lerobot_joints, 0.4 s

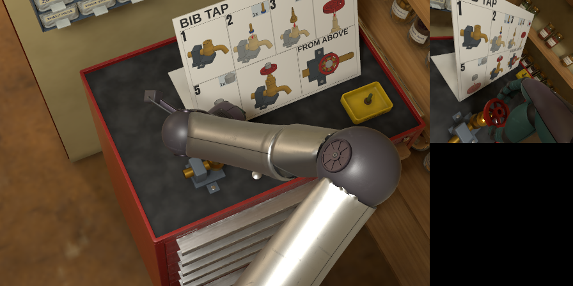R joints 48 58 54 111 71 -61 -59, 538 -123 165, 0 0 -100, 62 -79 0, 50, tips 15 15 124, 24 80 126, 6 80 125, -10 43 56, -22 42 51. Torso joints 964. Base. Camera 1 29 1300, 42 -11 -90, -19 -98 4
{"j1.pos": 48.3, "j2.pos": 58.5, "j3.pos": 53.9, "j4.pos": 110.6, "j5.pos": 70.7, "j6.pos": -60.7, "j7.pos": -59.3, "grip.pos": 52, "thumb_x.pos": 15.0, "thumb_y.pos": 14.7, "thumb_z.pos": 124.3, "index_x.pos": 24.0, "index_y.pos": 79.5, "index_z.pos": 125.5, "middle_x.pos": 6.2, "middle_y.pos": 79.7, "middle_z.pos": 125.4, "ring_x.pos": -10.3, "ring_y.pos": 43.2, "ring_z.pos": 55.6, "little_x.pos": -21.9, "little_y.pos": 41.7, "little_z.pos": 50.7, "t1.pos": 963.7, "forward.pos": 0.0, "left.pos": 0.0, "turn_left.pos": 0.0}

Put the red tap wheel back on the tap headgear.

{"j1.pos": 47.8, "j2.pos": 59.4, "j3.pos": 53.2, "j4.pos": 110.4, "j5.pos": 69.7, "j6.pos": -60.7, "j7.pos": -58.6, "grip.pos": 37, "thumb_x.pos": 16.0, "thumb_y.pos": 37.1, "thumb_z.pos": 120.3, "index_x.pos": 22.9, "index_y.pos": 68.1, "index_z.pos": 124.2, "middle_x.pos": 6.4, "middle_y.pos": 68.1, "middle_z.pos": 123.2, "ring_x.pos": -10.6, "ring_y.pos": 43.5, "ring_z.pos": 55.3, "little_x.pos": -21.4, "little_y.pos": 41.7, "little_z.pos": 50.6, "t1.pos": 963.7, "forward.pos": -0.3, "left.pos": 0.1, "turn_left.pos": 0.0}
